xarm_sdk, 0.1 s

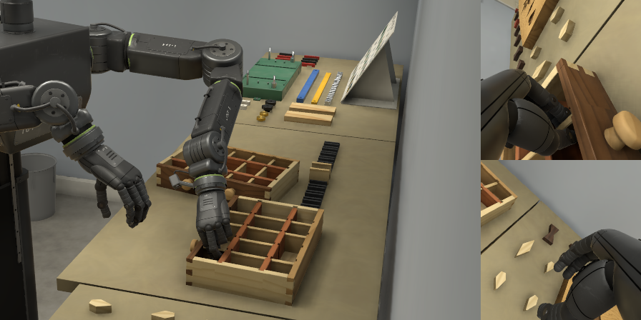R 522 -255 217, 0 1 -100, 96 27 0, 39, tips 13 14 104, 18 65 106, 3 65 105, -10 65 103, -23 67 91. L 556 -14 44, 30 9 -95, -39 92 -3, 3, tips 12 -29 105, 20 -44 106, 6 -46 105, -8 -36 47, -18 -35 42. Base. Camera 1162 -1037 720, -45 81 -38, 87 50 4
right.set_servo_cartesian([522.2, -254.9, 217.4, 179.9, -0.3, 105.8])
right.set_gripper_position(407)
right.move_thumb(12.5, 13.6, 104.3)
right.move_index(17.8, 64.8, 105.6)
right.move_middle(2.9, 65.0, 105.4)
right.move_ring(-10.5, 65.5, 102.6)
right.move_little(-23.0, 67.1, 91.3)
left.set_servo_cartesian([555.8, -14.5, 43.6, -178.1, 17.9, -156.3])
left.set_gripper_position(36)
left.move_thumb(11.9, -29.0, 104.6)
left.move_index(19.9, -43.8, 106.0)
left.move_middle(5.7, -46.4, 105.1)
left.move_ring(-8.2, -36.4, 46.6)
left.move_little(-18.2, -34.7, 42.5)
base.move(0.0, 0.0, 0.0)

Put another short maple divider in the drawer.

right.set_servo_cartesian([522.6, -255.1, 217.3, 179.9, -0.3, 105.8])
right.move_thumb(12.4, 13.8, 104.3)
right.move_index(17.8, 65.1, 105.6)
right.move_middle(2.9, 64.1, 105.4)
right.move_ring(-10.4, 65.5, 102.5)
left.set_servo_cartesian([556.0, -13.5, 41.4, -178.2, 17.9, -156.3])
left.set_gripper_position(38)
left.move_thumb(11.9, -28.0, 104.6)
left.move_index(19.9, -45.3, 106.5)
left.move_middle(5.8, -47.3, 105.1)
left.move_ring(-8.2, -36.6, 46.3)
left.move_little(-17.9, -34.7, 42.5)
base.move(0.0, 0.1, 0.0)
